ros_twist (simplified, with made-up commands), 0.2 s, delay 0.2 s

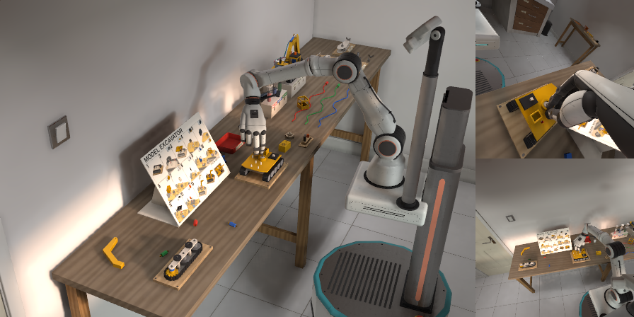R 584 120 107, 0 -2 -100, -40 91 -2, 0, tips 21 60 175, 33 72 177, 9 77 178, -14 59 84, -31 58 76. Base. Camera -154 2231 1447, 31 -79 -53, -93 -37 0

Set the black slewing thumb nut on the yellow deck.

twist: {linear: {x: 0.000, y: 0.000, z: 0.000}, angular: {x: 0.00, y: 0.00, z: 0.00}}
gripper: {position: 0.000}
thumb: {thumb_x: 0.000, thumb_y: 0.000, thumb_z: 0.000}
index: {index_x: 0.000, index_y: 0.000, index_z: 0.000}
middle: {middle_x: 0.000, middle_y: 0.000, middle_z: 0.000}
ring: {ring_x: 0.000, ring_y: -0.005, ring_z: 0.007}
little: {little_x: 0.000, little_y: 0.000, little_z: 0.005}
cmd_vel: {linear: {x: 0.000, y: 0.000}, angular: {z: 0.00}}
